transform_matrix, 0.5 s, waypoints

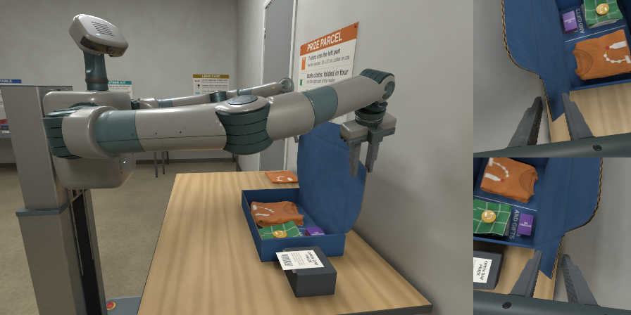R 845 -231 1074, 23 34 -91, 97 0 24, 38. L 842 243 1074, 23 -34 -91, -97 0 -24, 36. Base. Camera 386 -908 1302, 13 96 -26, 99 -13 1
right matrix: -0.085 0.971 0.225 0.845 0.939 0.002 0.345 -0.231 0.334 0.241 -0.911 1.074; gripper: 0.038
left matrix: -0.077 -0.971 0.225 0.842 -0.940 -0.005 -0.342 0.243 0.333 -0.238 -0.912 1.074; gripper: 0.036
base: 0.000 0.000 0.000

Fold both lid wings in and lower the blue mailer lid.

right matrix: -0.085 0.971 0.224 0.818 0.939 0.002 0.344 -0.231 0.333 0.239 -0.912 1.073; gripper: 0.030
left matrix: -0.077 -0.972 0.224 0.815 -0.940 -0.005 -0.341 0.243 0.333 -0.237 -0.913 1.073; gripper: 0.028
